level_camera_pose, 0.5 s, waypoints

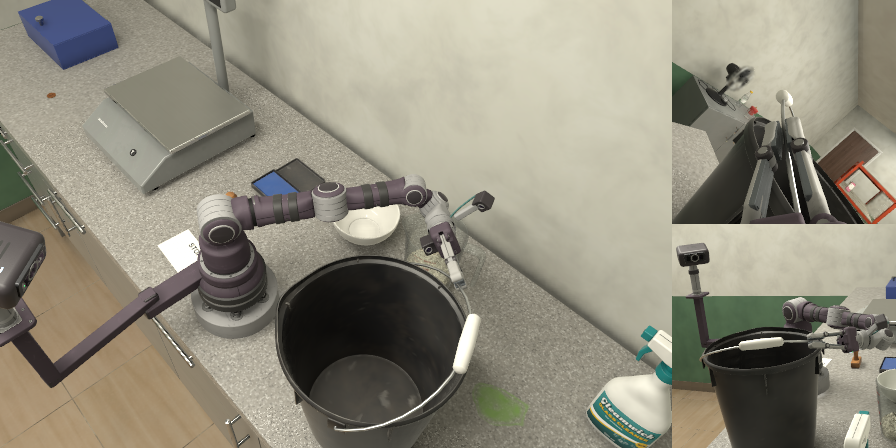R 184 687 497, 4 -23 -97, -45 -87 19, 5. Camera 1891, 1 75 66, 100 -1 0
R546672374504477403455413519005

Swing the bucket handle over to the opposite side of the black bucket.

R540664377493463407426440530001
